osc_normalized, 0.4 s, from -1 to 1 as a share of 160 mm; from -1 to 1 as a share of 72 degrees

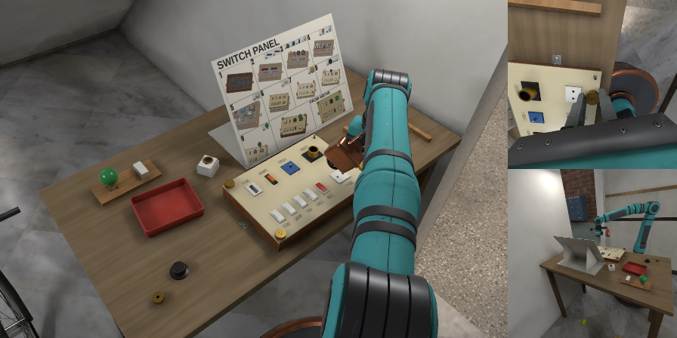R 233 -380 937, 1 1 -100, -99 -10 -1, 24. Base. Camera -13 387 1710, 42 -55 -72, -78 -62 2

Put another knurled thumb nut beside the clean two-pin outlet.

[-0.026, -0.055, -0.109, -0.001, -0.004, 0.014, 0.73, 0.000, 0.000, 0.000]
